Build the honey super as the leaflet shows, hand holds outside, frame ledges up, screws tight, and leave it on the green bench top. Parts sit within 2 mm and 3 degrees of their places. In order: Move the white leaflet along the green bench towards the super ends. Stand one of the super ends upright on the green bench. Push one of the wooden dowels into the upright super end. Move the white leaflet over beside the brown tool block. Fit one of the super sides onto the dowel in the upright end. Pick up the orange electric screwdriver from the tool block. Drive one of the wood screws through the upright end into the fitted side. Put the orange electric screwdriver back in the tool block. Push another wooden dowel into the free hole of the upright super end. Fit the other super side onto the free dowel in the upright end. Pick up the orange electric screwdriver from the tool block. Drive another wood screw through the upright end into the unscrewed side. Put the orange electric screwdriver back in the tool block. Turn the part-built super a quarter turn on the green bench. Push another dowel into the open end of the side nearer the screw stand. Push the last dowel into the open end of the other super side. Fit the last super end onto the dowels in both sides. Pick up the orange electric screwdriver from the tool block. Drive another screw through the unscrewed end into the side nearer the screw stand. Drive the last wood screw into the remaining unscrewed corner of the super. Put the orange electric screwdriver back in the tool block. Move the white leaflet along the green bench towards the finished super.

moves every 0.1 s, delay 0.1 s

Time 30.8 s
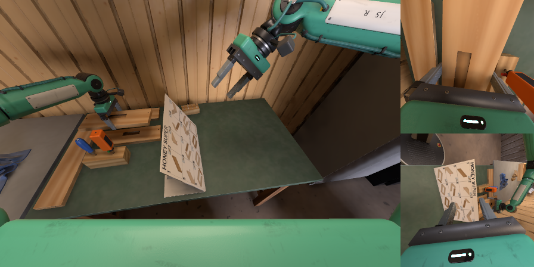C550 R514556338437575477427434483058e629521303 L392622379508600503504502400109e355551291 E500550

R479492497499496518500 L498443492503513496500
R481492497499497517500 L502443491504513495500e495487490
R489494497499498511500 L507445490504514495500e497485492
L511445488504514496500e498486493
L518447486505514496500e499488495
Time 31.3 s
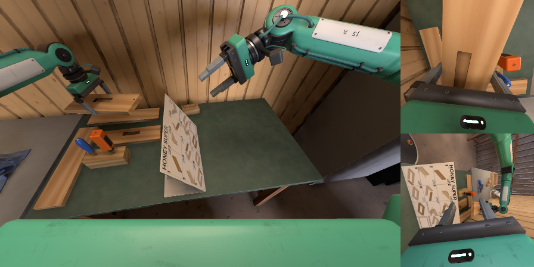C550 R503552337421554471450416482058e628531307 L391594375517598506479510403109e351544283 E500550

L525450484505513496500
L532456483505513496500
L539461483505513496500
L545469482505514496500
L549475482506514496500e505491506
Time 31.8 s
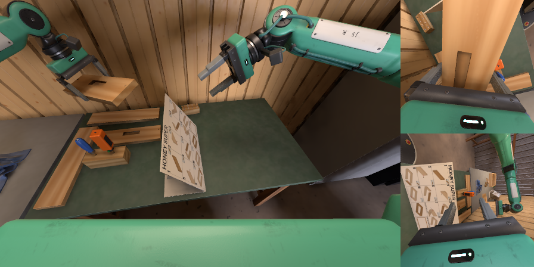C550 R503552337420553471450415482058e628532308 L405570367526596510456521412109e350539280 E500550

L552481483506513496500e506491508
R501499498 L553486484506513497500e508493512
L554491485506513497500e509496515
L556494485507513496500e510497516
L556496486507513496500e512496518
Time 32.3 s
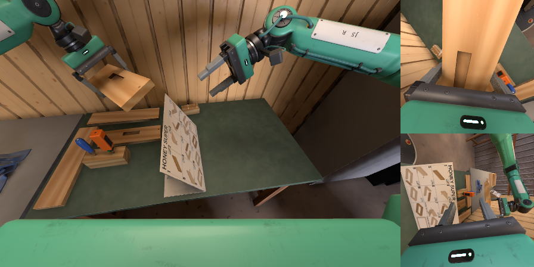C550 R503552337420553471450415482058e628532308 L431561359534593513438532429109e353536284 E500550

L555497486507513496500e513497519
L556498486508513496500e516497522
L555500488508512497500e518495523
L554502489508512497500e520497525
L554503489508512497500e521497525
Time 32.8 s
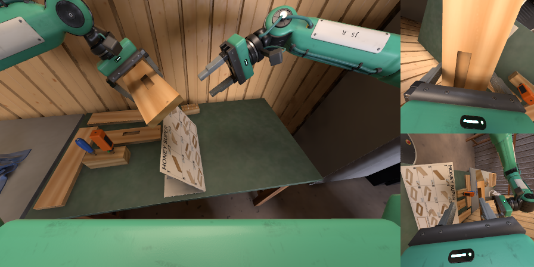C550 R503552337420553471450415482058e628532308 L460561352543589516426545450109e360533294 E500550

L551503490508511497500e523498525
L545502492507510497500e522497522
L527500495504506498500
L510499497
hold
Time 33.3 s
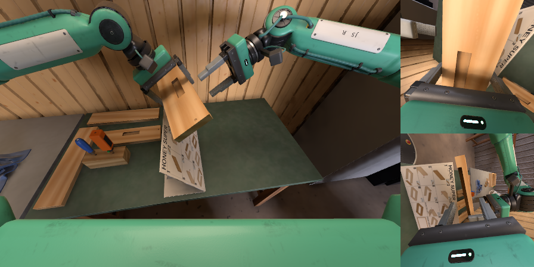C550 R503552337420553471451415482058e628532307 L483563348549585518420553470109e370531305 E500550

hold
hold
hold
L500498499
hold
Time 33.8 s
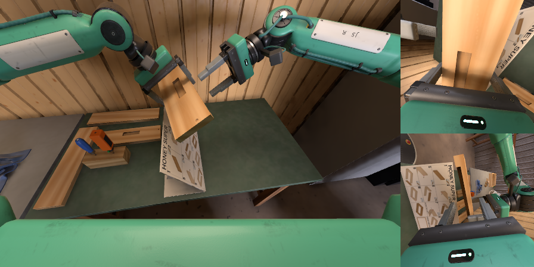C550 R503552337420553471450415482058e628532307 L483563348550585518421553470109e370531305 E500550

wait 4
L499498498
hold
hold
L500498499
R494504497
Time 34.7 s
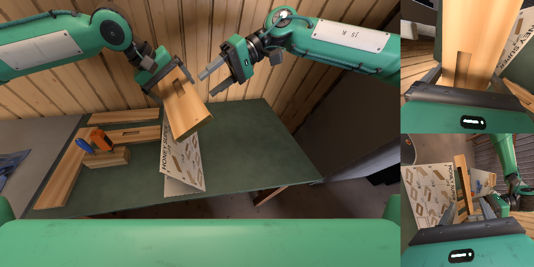C550 R503552337420553471450415482058e628532307 L483563348550585518421553470109e370531305 E500550

R482511495500500499500
R472517492e482499515
R467519490e480499516
R470519488e481501515
R476516489e483503513
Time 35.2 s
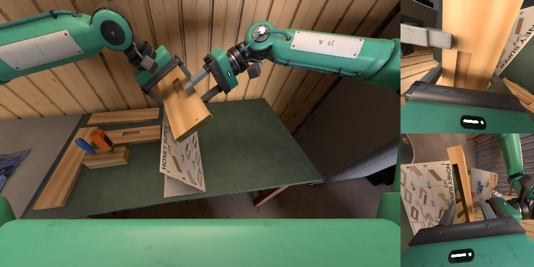C550 R490561334421554470450416482058e620532314 L483563348550585518421553470109e370531305 E500550

R485510493500501500500e489502508
R493504496
hold
R501499498
R501499498500500500460
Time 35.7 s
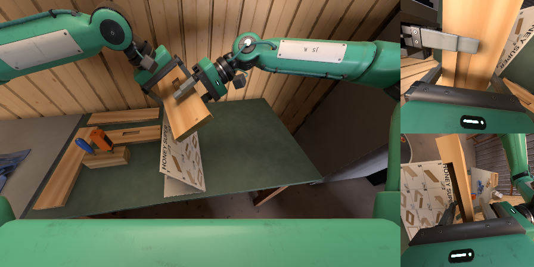C550 R486563332421554471449416482058e617531316 L483563348550585518421553470109e370531305 E500550

R501499498500500500460
R500499499500500500460
R500499499500500500476
hold
hold
hold
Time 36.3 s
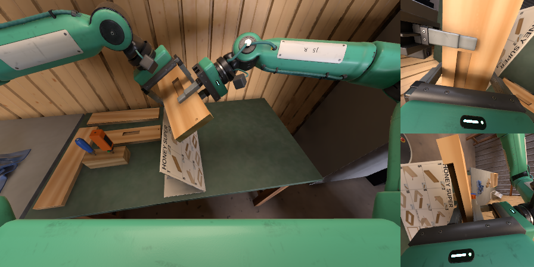C550 R486563332421553471450415482022e617532316 L483563348550585518421553470109e370531304 E500550

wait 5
L501499498501500500510
hold
R500499498 L499496498
L495491497
L491484495
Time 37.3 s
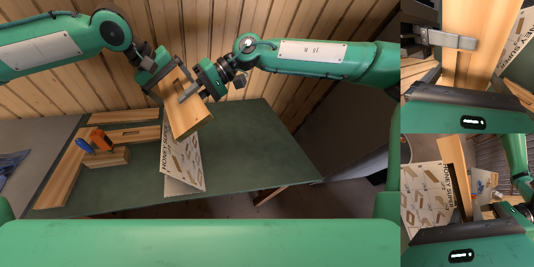C550 R486563332421553471450415482022e617531316 L483563348550584518421553470110e369531304 E500550

L488477494
L483469493
L479461491e491489486
L481465491e492490487
L491484494e497496495
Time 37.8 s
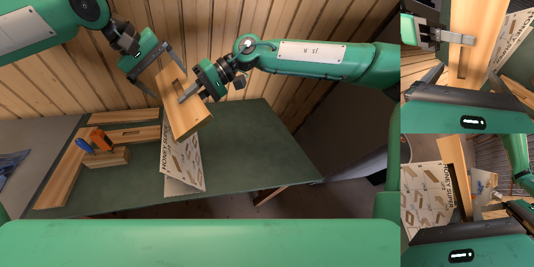C550 R486564332421554470449416483022e617531316 L475549345550584519421554470110e365528298 E500550

Le501500501
hold
hold
hold
hold
